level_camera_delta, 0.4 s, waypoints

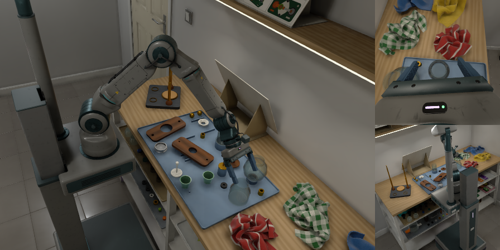R 283 864 784, 42 74 -52, -78 0 -63, 102. Base. Camera 1024, 4 63 78, 100 -7 0

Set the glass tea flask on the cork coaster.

R499557504500500500468 B500500500
